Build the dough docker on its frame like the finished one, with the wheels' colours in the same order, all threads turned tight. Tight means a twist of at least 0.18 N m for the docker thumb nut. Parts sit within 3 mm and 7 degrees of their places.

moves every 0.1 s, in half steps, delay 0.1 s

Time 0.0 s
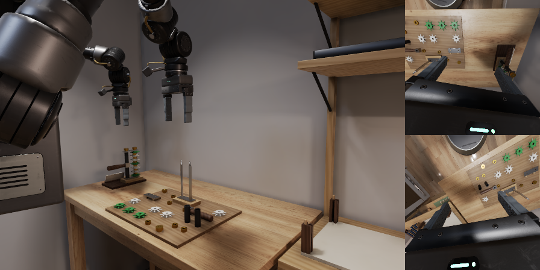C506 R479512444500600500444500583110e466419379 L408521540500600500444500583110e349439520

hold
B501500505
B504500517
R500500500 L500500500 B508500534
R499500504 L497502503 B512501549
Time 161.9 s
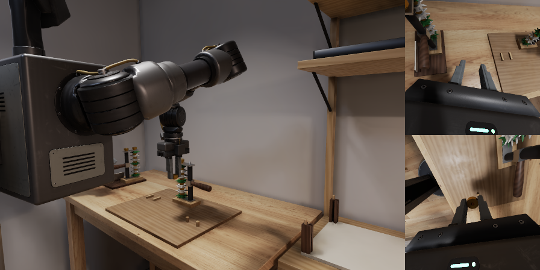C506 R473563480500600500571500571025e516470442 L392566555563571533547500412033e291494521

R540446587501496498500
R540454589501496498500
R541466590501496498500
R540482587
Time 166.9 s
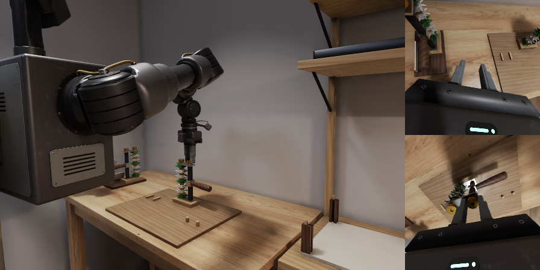C506 R484558512500600500551500414025e499472454 L392566555563571533547500412033e291494521

R500500500500622500500e503500499
R501500498500622500500e503498497
R498500499500622500500e503500497
R498500499500622500500e503500497
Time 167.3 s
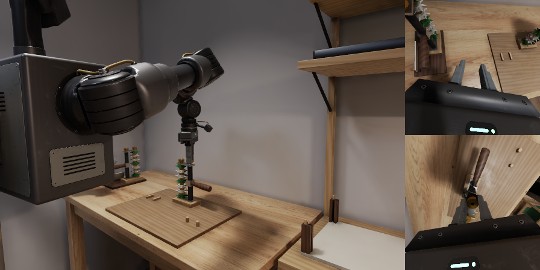C506 R485558512500600500470500405025e499472454 L392566555563571533547500412033e291494521

R498500499500624500500e503500499
R498500499500624500500e503500499
R498500499500624500500e503500497
R498500499500622500500e503504499
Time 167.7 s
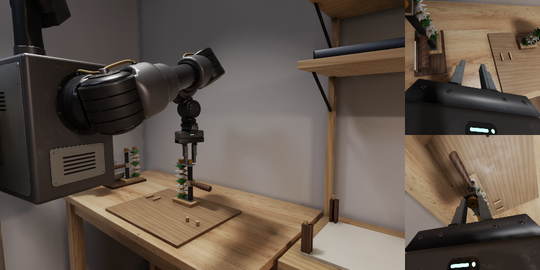C506 R484558512500600500409500459025e500472454 L392566556563571533547500412033e291494521

R500500500500622500500e501498498
R499500502500622500500
R499502502500606500510
R500502500500528500506
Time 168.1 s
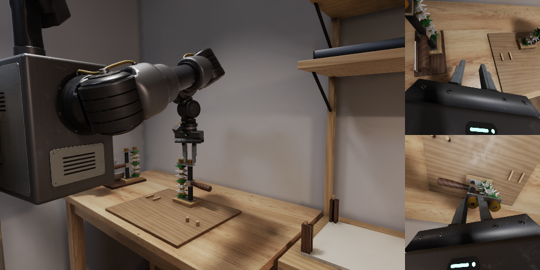C506 R484558512500600500408500540025e500473454 L392566555563571533547500412033e291494521

R500502500502438501500e497484497
R500500500500382500500
R500498500500370500500
R500498500500368500500e484470498
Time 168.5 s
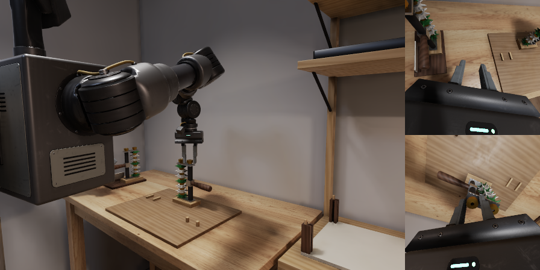C506 R484559512500600500400500501031e500472454 L392566556563571533547500412033e291494521

R502500501500368500500
R502500501500370500500
R500500500500372500500
R500498500502370501500e496490499
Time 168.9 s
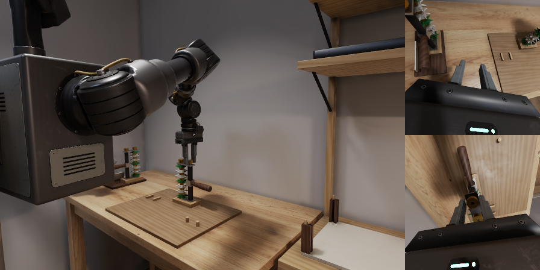C506 R484559512499600500437499423031e496467454 L392566556563571533547500412033e291494521

R500500500502370501500e504502500
R501500498500370500500e504504500
R501500498501370498500e500500500
R500500500500370500500e500502500
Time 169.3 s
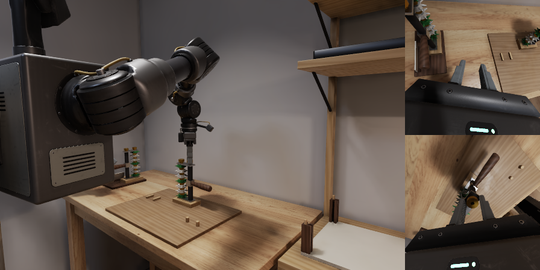C506 R484559512500600500521500402031e496465454 L392566556563571533547500412033e291494521

R500500500500370500500e501500498
R500500500500368500500e498498499
R500500500502370501500e501498498
R500500500502370501500e501496498
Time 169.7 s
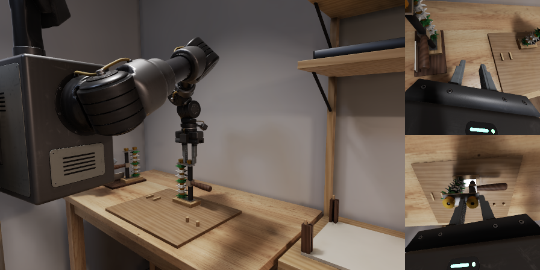C506 R484559512500600500589500455031e496465454 L392566556563571533547500412033e291494521

R501500498500370500500e500498500
R500498500500370500500e499502502
R500500500500370500500e502504501
R500500500500370500500e500502500
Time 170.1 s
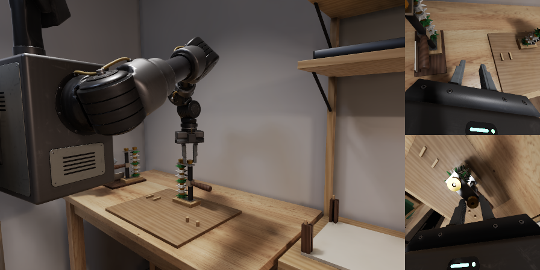C506 R484559512499600500591501542031e495465454 L392566556563571533547500412033e291494521

R501500498500370500500e498496499
R500500500500370500500e498498499
R500498500500370500500e501498498
R500500500500370500500
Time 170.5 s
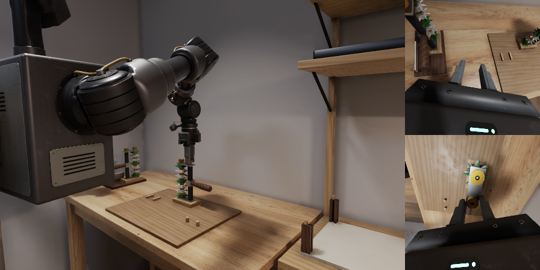C506 R484559512500600500525500597031e495465453 L392566556563571533547500412033e291494521

R500500500500378500500
R500500500500418500500
R501498498500464500500
hold
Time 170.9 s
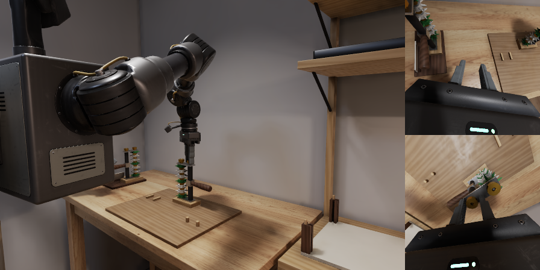C506 R484559512500600500457500590031e493462453 L392566556563571533547500412033e291494521

hold
hold
R500500500500548500491
R500500500500596500500
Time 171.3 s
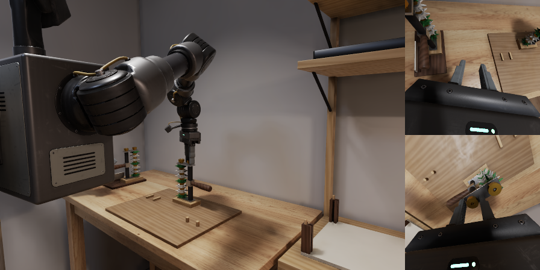C506 R484559512500600500458500591031e493462453 L392566556563571533547500412033e291494521

R500500500500624500500
R500500500500626500500
R500500500500626500500
R500500500500628500500
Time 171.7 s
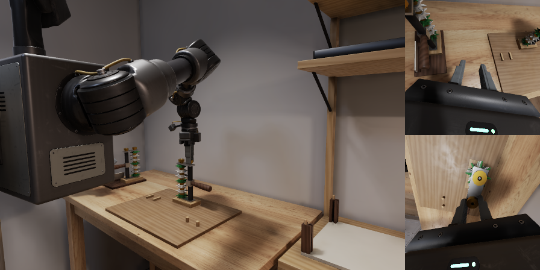C506 R484559512500600500539500592025e496467454 L393566556563571533547500412033e291494521

R500500500500626500500
R500500500500626500500e511520500
R500500500502626501500e509512499
R500500500500626500500e505506498
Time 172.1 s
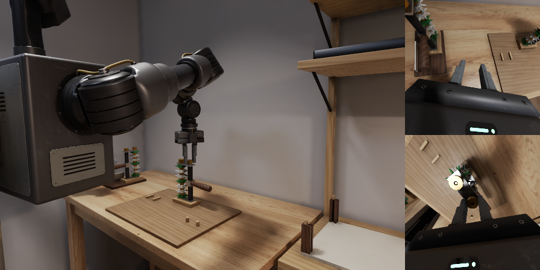C506 R484559512500600500596500530025e499472454 L392566556563571533547500412033e291494521

R500500500500626500500e500500500
R500500500500628500500e500498500
R498502499500626500500e500500500
R498502499500626500500e498496499
